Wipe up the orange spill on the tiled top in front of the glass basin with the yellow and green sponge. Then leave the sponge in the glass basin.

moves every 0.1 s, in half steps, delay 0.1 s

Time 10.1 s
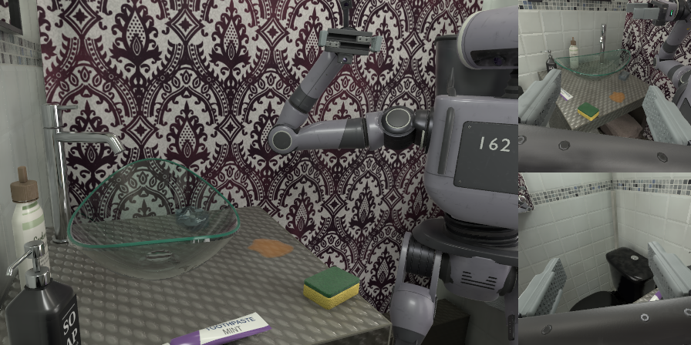C514 R540484444485506401401492514094e514542512 L630496401403507523523511597094e706560375

hold
R496512490503502497500
R489530476510508491500
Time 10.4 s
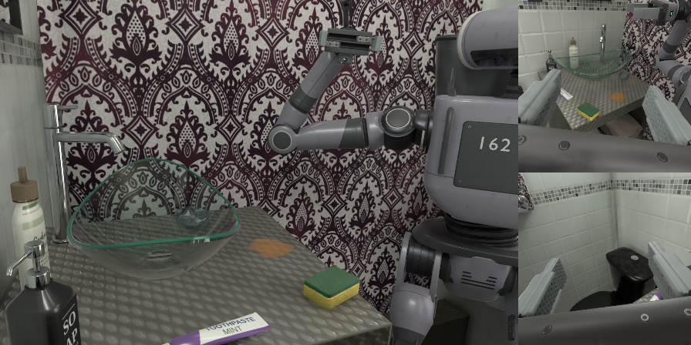C514 R540485443485507401401493515094e514543512 L630496401403507523523511597094e706560375

R482550460519512486500
R478566449522514483500
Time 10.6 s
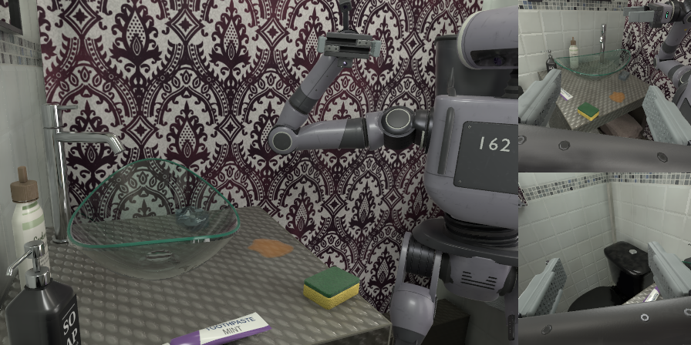C514 R538490439481515403402497519094e514542513 L630496401403507523523511597094e706560375

R477574447525516482500
R477578447525518482500
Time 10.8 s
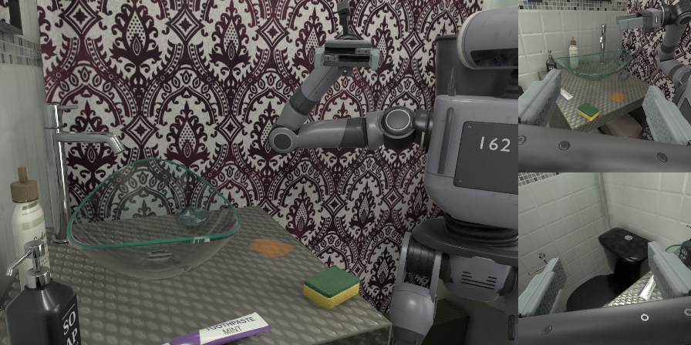C514 R535498433477526406403502525094e514540514 L630496401403507523523511597094e706560375

R480580450526518481500
R483584454526516481497
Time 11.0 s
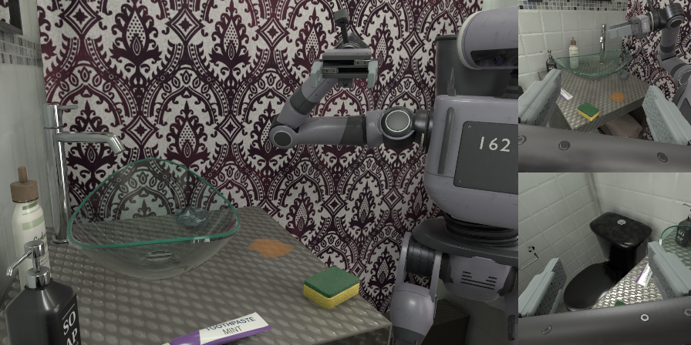C514 R533507427473537411405506532094e515536517 L630496401403507523523511597094e706560375

R487586460526516481500
R490588463526518481500
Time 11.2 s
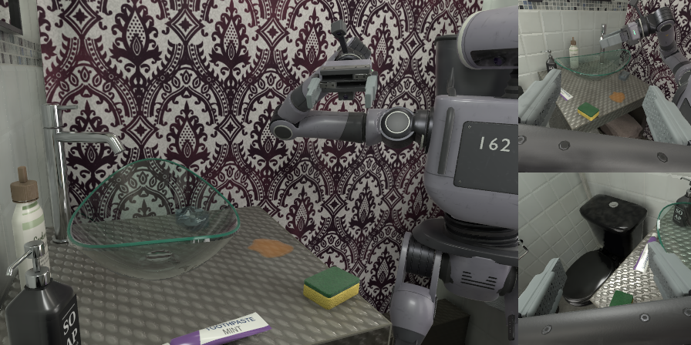C514 R532514423471545415407508536094e515533518 L630496401403507523523511597094e706560375

R494590469526518481500
R499592476526516481500e518406493
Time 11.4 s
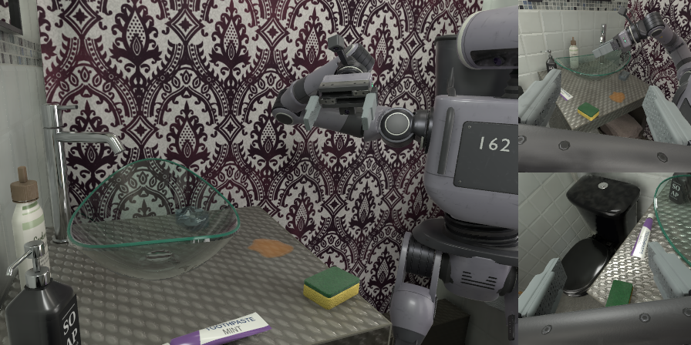C514 R531524419469555423411511544093e517522522 L630496401403507523523511597094e706560375

R505594483526516481500
R510596491526516481497
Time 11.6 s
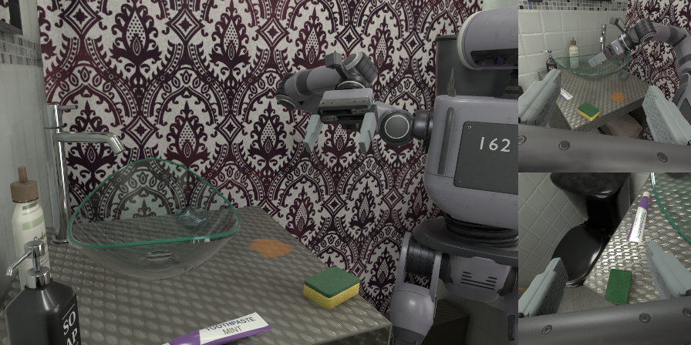C514 R531537417469567433416513552091e520507519 L630496401403507523523511597094e706560375

R513596499526516481500
R514596502526516481500
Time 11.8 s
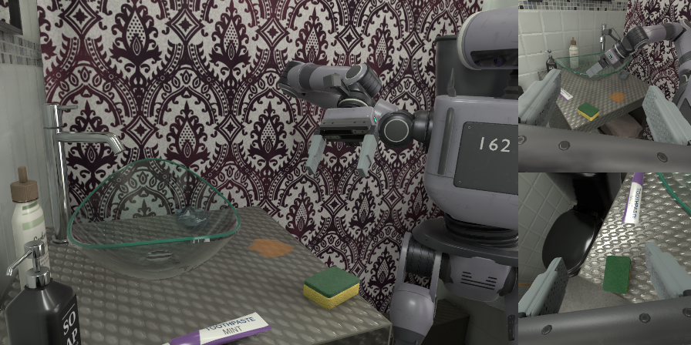C514 R533548416470576442420513559088e521501514 L630496401403507523523511597094e706560375

R514596502526516481500
R513596501526516481500
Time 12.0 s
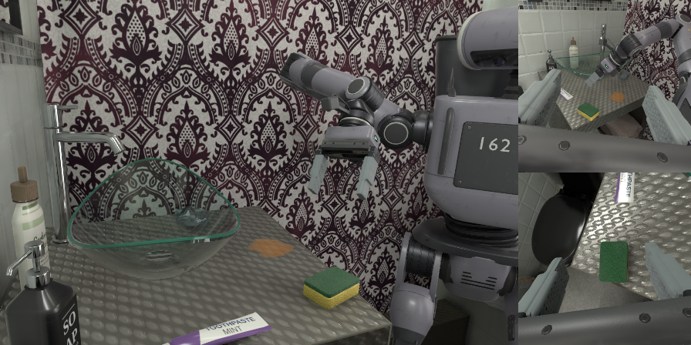C514 R534556416472582449424513564088e521498511 L630496401403507523523511597094e706560375

R507594499525516482500
R504590495523516482500
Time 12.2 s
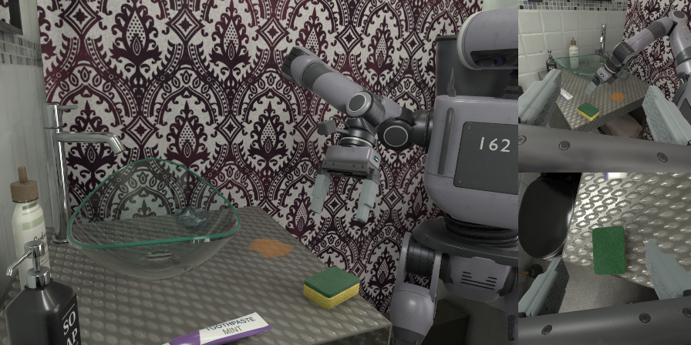C514 R535566416475588460429512569088e521495503 L630496401403507523523511597094e706560375

R501578494517512486500
R496558494510506491500
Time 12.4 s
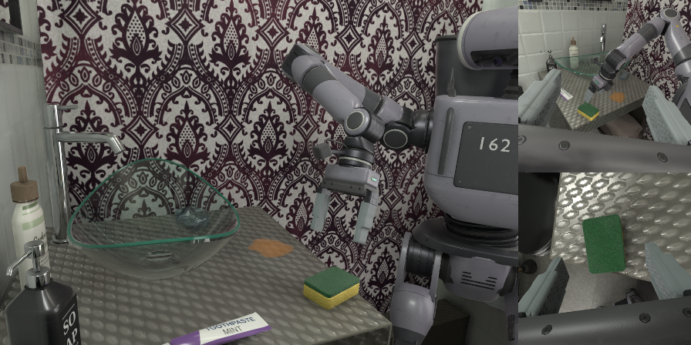C514 R535576416479593469434510575088e521494494 L630496401403507523523511597094e706560375

R496532494504502495500
R499512497
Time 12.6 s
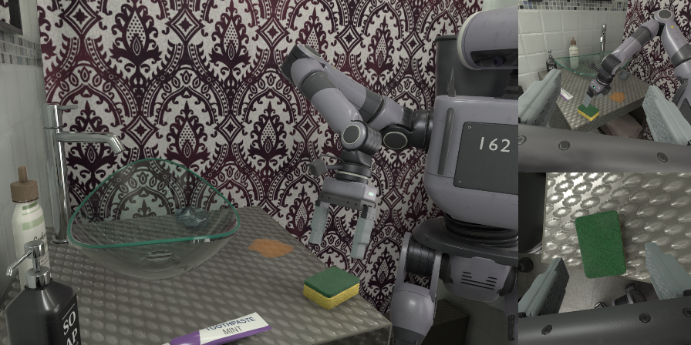C514 R535582415481594472436509576088e521495489 L630496401403507523523511597094e706560375

hold
hold
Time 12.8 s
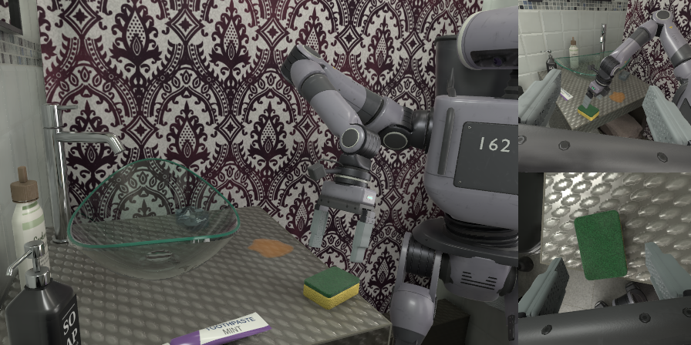C514 R535582415481594472436510576088e521495488 L630496401403507523523511597094e706560375

R501504498
R503522493
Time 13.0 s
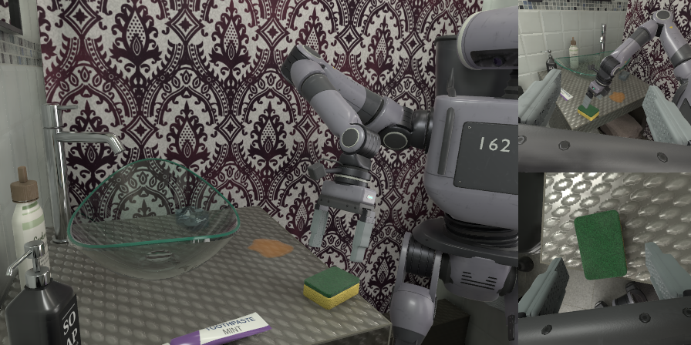C514 R535582415481594472436510576088e521495488 L630496401403507523523511597094e706560375

R504544484
R502554481
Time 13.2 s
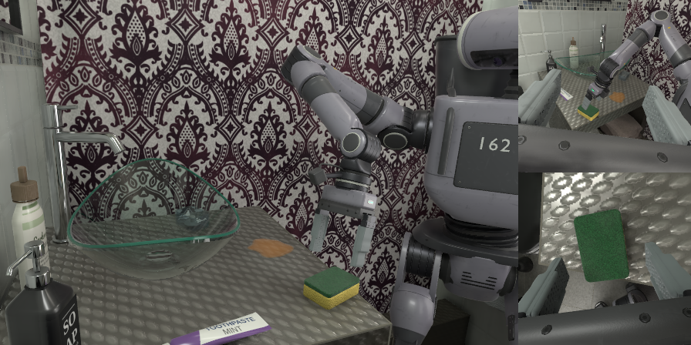C514 R535586414481594472436510576088e521496486 L630496401403507523523511597094e706560375

R498552484500500500460
R496542490500500500460
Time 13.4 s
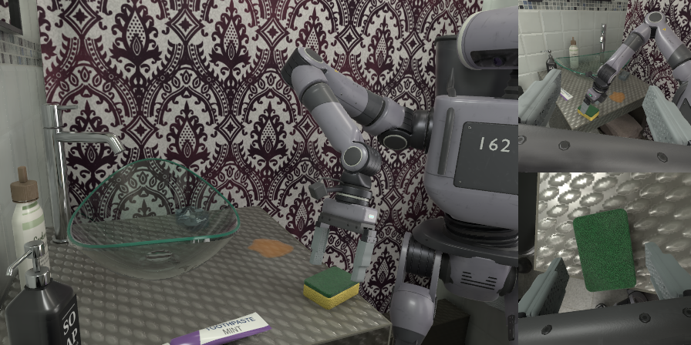C514 R535592412481594472436509576088e521497481 L630496401403507523523511597094e706560375

R495530491500500500460
R496514494500500500460
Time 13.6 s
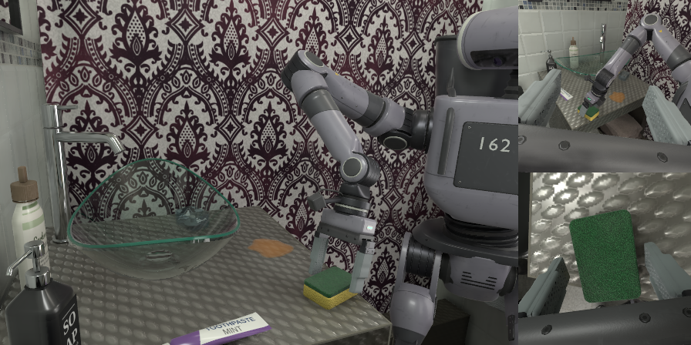C514 R535597410481594473436509576056e520500476 L630496401403507523523511597094e706560375

R498504499500500500490
R499502502500500500490
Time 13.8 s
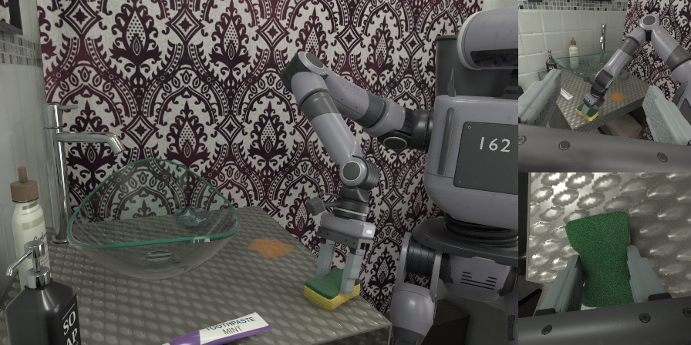C514 R534597410481594473436509576049e520500476 L630496401403507523523511597094e706560375

hold
hold
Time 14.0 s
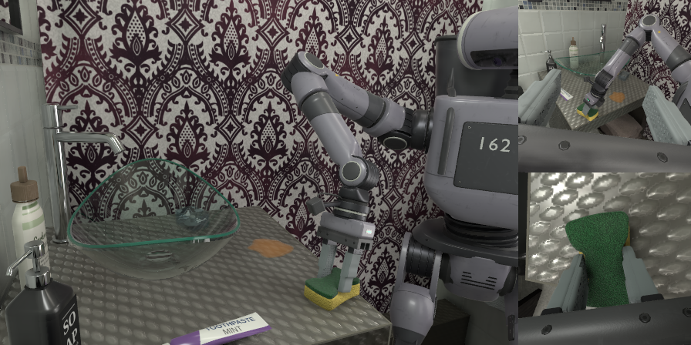C514 R534597410481594472436509576040e520500476 L630496401403507523523511597094e706560375

R500502500
hold
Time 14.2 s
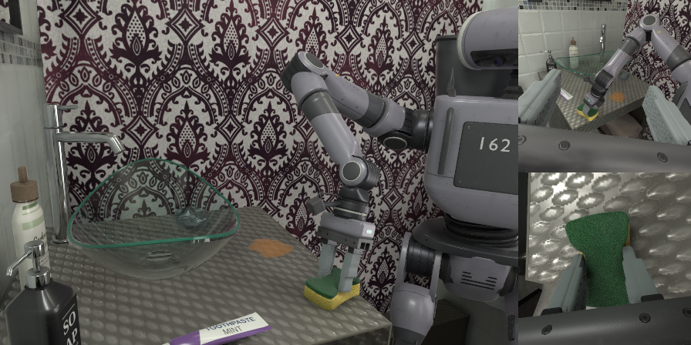C514 R534597410481594472436509576040e520500476 L630496401403507523523511597094e706560375

hold
R495480507500502500500
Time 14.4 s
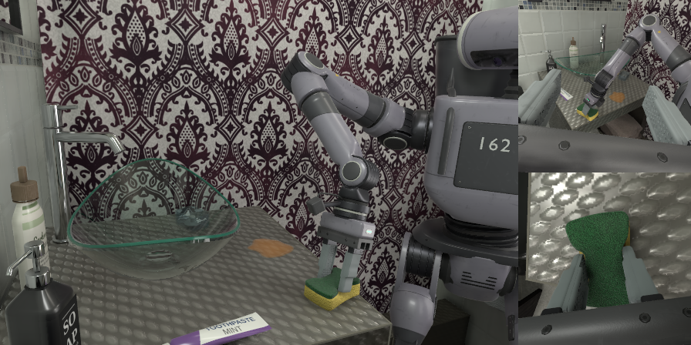C514 R534597410481594472436509576040e520500476 L630496401403507523523511597094e706560375

R488460517500508500500
R480448533500518500500
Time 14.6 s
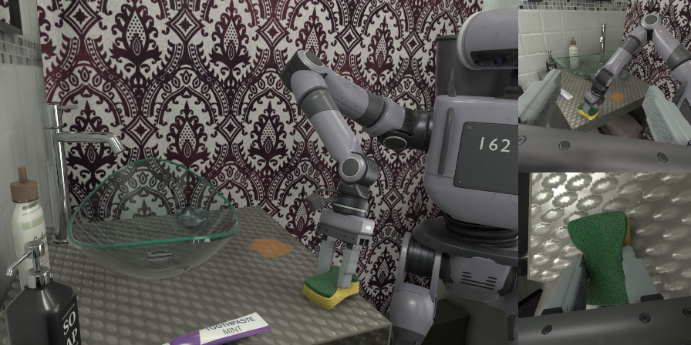C514 R533593412480594473438509578040e520499480 L630496401403507523523511597094e706560375

R471450548500526500500
R462466564500530500500
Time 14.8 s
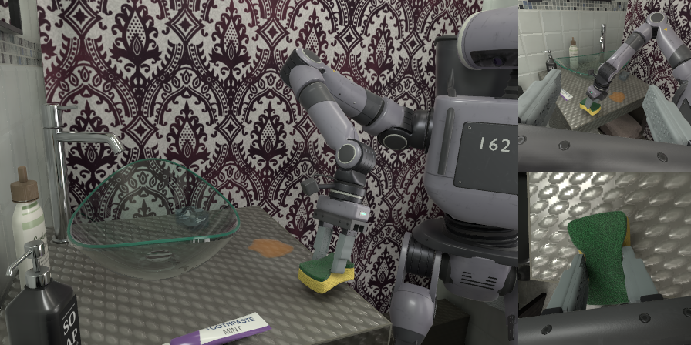C514 R531588415479594474443510582040e520498484 L630496401403507523524511597094e706560375

R454482572502534501500
R452498577502534501500
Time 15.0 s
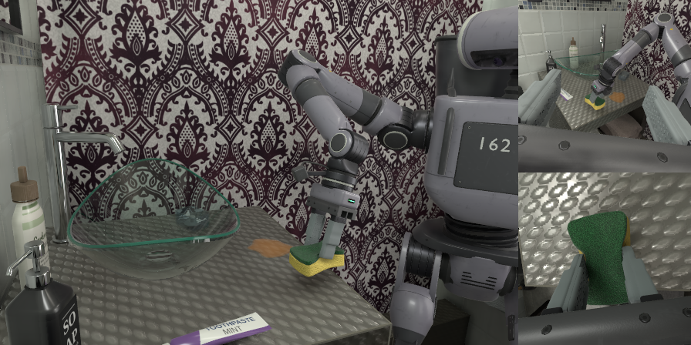C514 R525585424475594478456509589040e519499497 L630496401403507523524511597094e706560375

R454510576502534501500
R459528570500532500500
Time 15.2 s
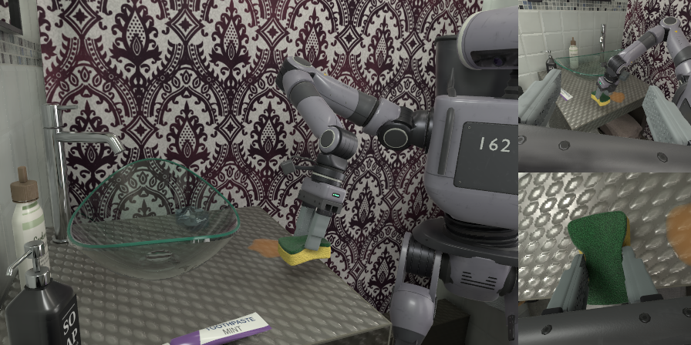C514 R520586433473594481468509594040e518504506 L630496401403507523524511597094e706560375

R464542559501530503500
R474546541501522503500
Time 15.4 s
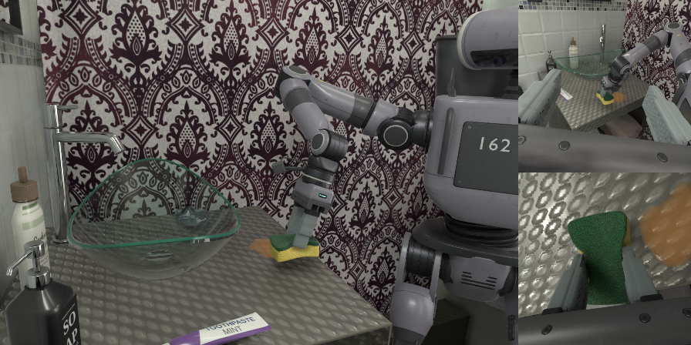C514 R516590439470594484479509597040e517509512 L630496401403507523524511597094e706560375

R487530521
R497510507500502500500
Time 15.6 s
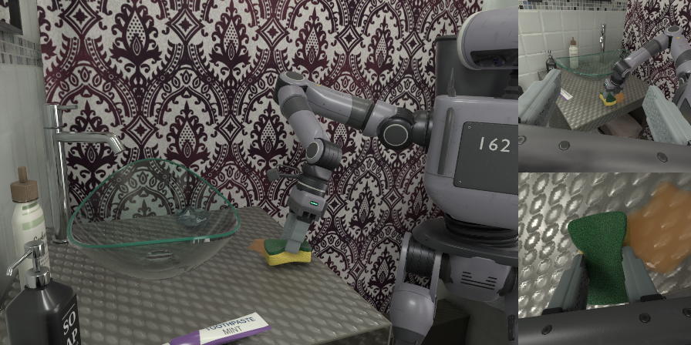C514 R514594442469594486483509598040e516511513 L630496401403507523524511597094e706560375

hold
R500500500
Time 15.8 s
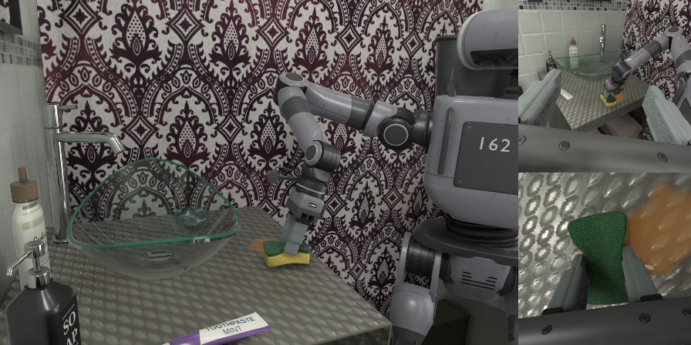C514 R514594442470594486483510598040e516511513 L630496401403507523523511597094e706560375

R500500500
hold
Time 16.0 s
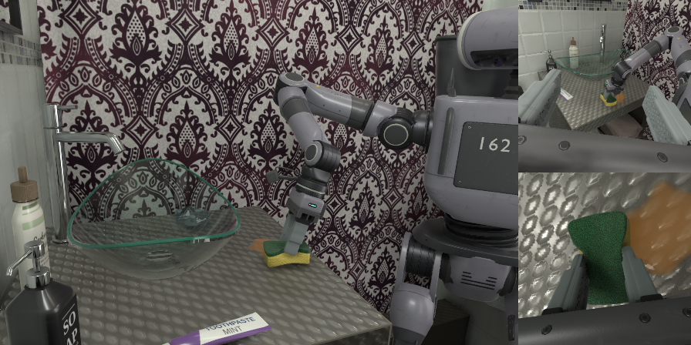C514 R514594442470594486483509598039e517511513 L630496401403507523523511597094e706560375

R500500500
R500508500
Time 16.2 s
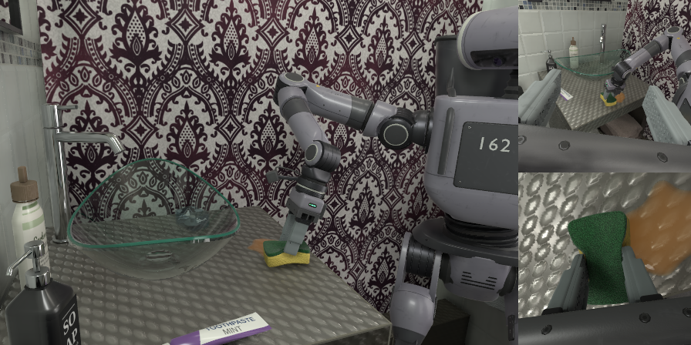C514 R514594442470594486483509598039e516511513 L630496401403507523523511597094e706560375

R500516500500500500534
R500512500
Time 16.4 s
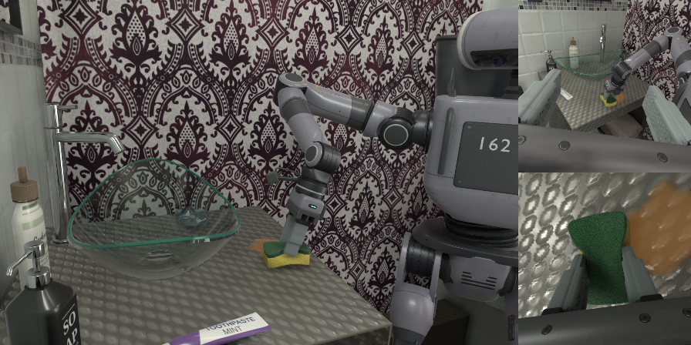C514 R515596442470594486483509598040e516512513 L630496401403507523523511597094e706560375

R500504500
hold
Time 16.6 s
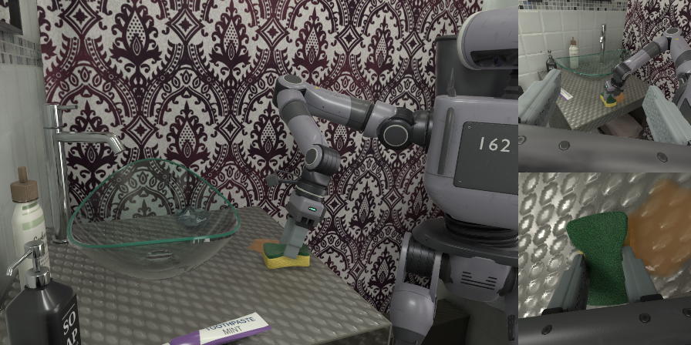C514 R514596442470594486483509598040e516512512 L630496401403507523523511597094e706560375

hold
hold
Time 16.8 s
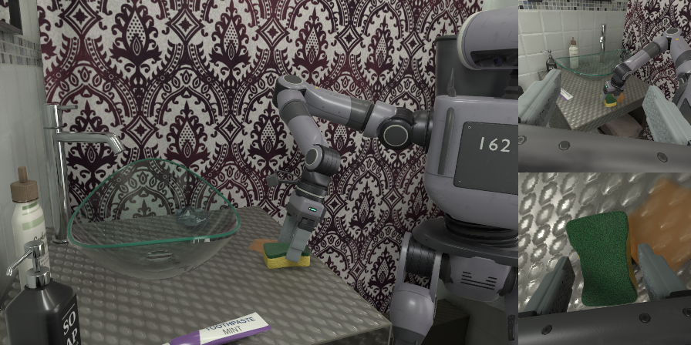C514 R515596442470594486483509598073e516513512 L630496401403507523523511597094e706560375

hold
R497506501510502502500
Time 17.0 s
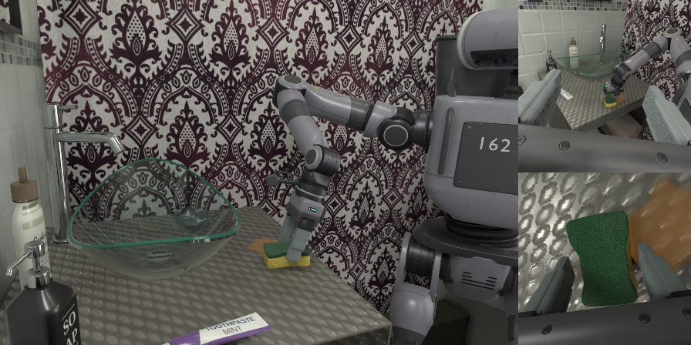C514 R515596442470594486483509598073e516513512 L630496401403507523523511597094e706560375

R497514501518502503464
R500514500514502502500
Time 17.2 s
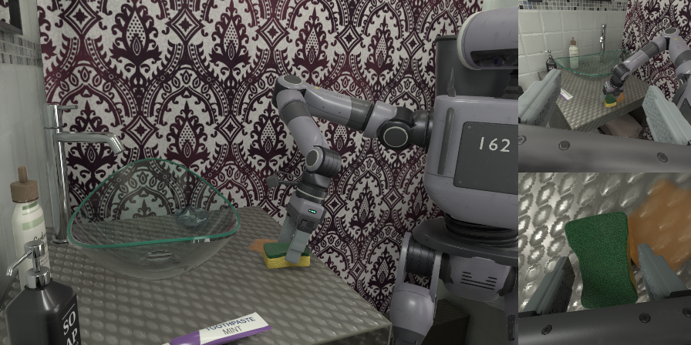C514 R514598442468595493484502599073e515512507 L630496401403507523523511597094e706560375

R503504499
hold
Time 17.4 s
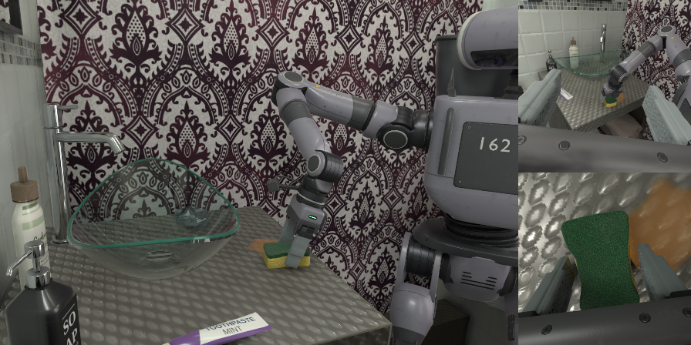C514 R514599442468595495485500599071e515511505 L630496401403507523523511597094e706560375

hold
hold
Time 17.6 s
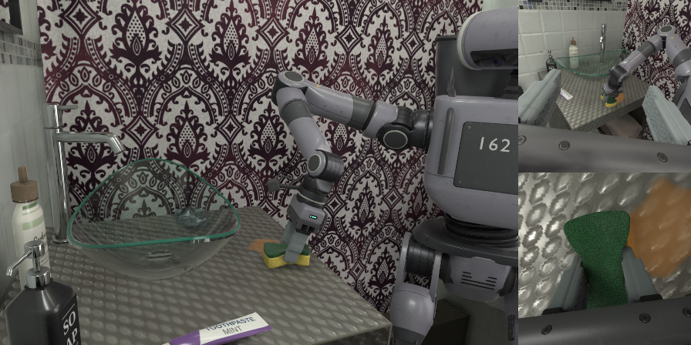C514 R514598442468595495485500599039e515510505 L630496401403507523523511597094e706560375

hold
hold
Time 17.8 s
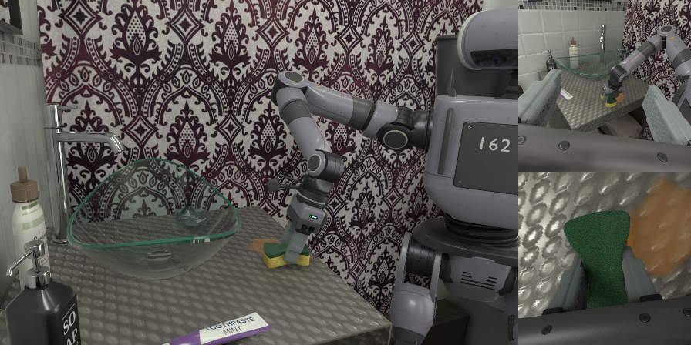C514 R514598442468595495484500599039e515510505 L630496401403507523523511597094e706560375

R493504521
R489508541
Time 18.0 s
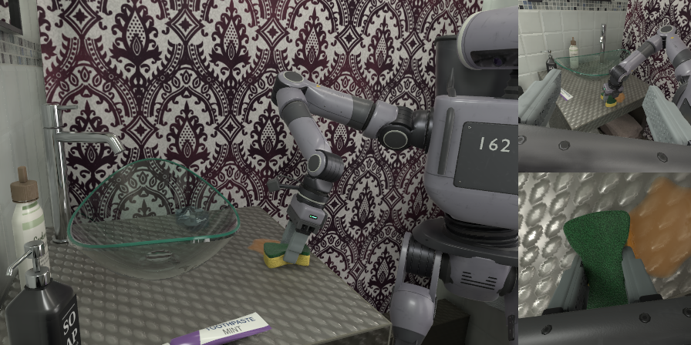C514 R514599444468595495485500599039e515512508 L630497401403507523523511597094e706560375

R487506551e513500551
R485504555e522458529
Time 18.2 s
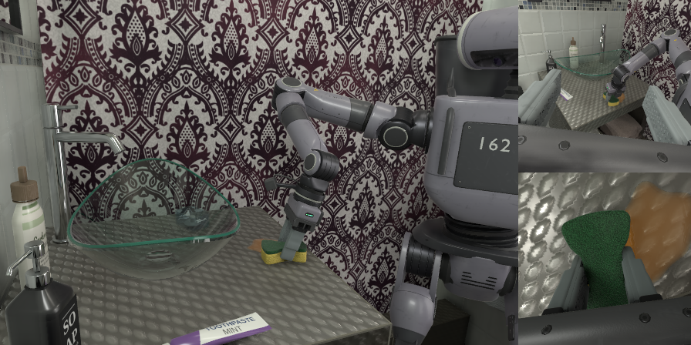C514 R512599449468595494484501599039e516513514 L630496401403507523524511597094e706560375

R483502560502500501500
R482502566
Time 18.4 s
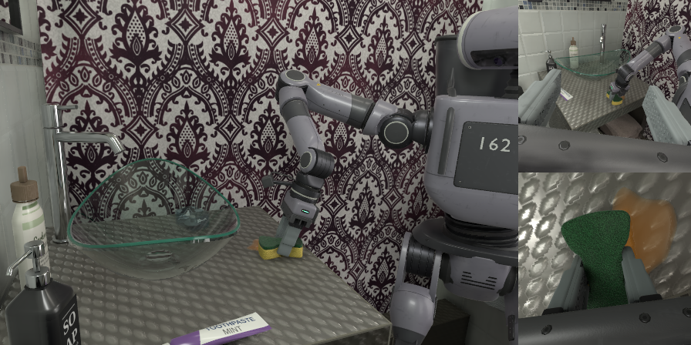C514 R511599455468594494484501599039e519506516 L630497401403507523523511597094e706560375

R481500570
R482500568
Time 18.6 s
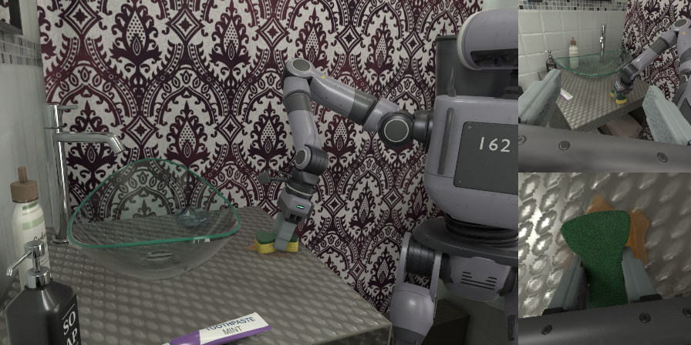C514 R509599460468594494484501599039e521502517 L630496401403507523524511597094e706560375

R481500566
R480502561
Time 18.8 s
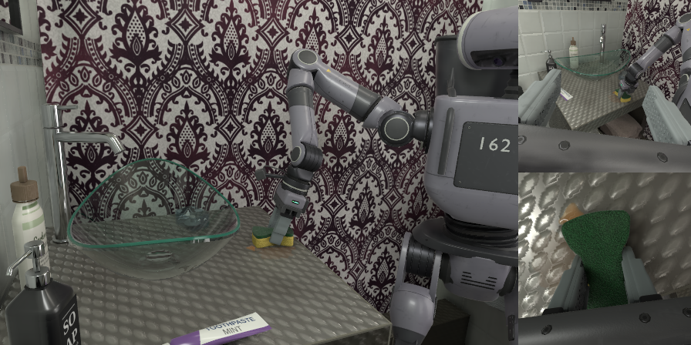C514 R506599469468595494484501599039e527493520 L630496401403507523524511597094e706560375

R470502546
R456500521
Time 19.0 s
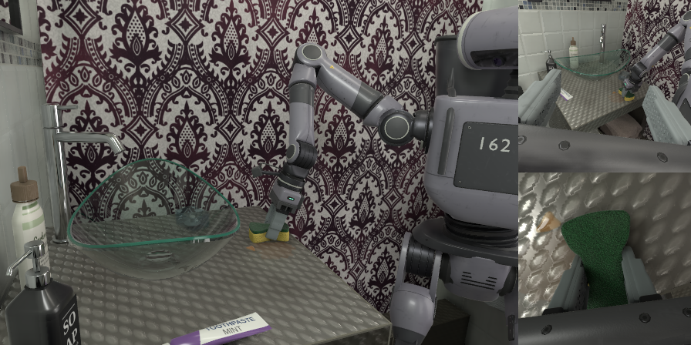C514 R505600474468595494484501599039e529492521 L630496401403507523524511597094e706560375

R457500495e492502483
R467502471e481514479
